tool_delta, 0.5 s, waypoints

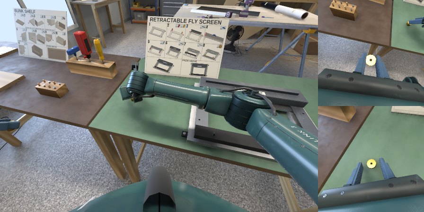R -115 398 479, -25 73 64, 93 0 37, 46. L -424 307 240, 18 73 66, 97 0 -26, 25. Base. Head 0 45. Camera 439, 0 70 71, 100 0 0

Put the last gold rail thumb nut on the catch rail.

R491499527500500500500 L500500500500500500475 E500500
